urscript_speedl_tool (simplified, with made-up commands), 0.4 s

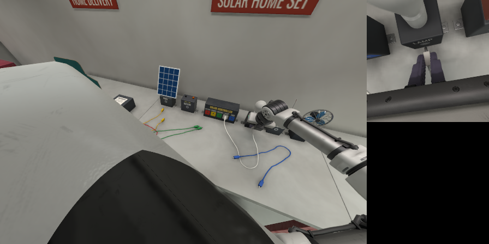R 385 495 457, 18 88 45, 93 1 -38, 11. Base. Camera 546, 0 71 70, 100 0 0

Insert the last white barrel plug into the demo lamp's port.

speedl(in_tool([0.032, 0.002, 0.019, 0.00, 0.04, 0.00]), a=5)
rq_move(255)
set_base([0.000, 0.000, 0.000])
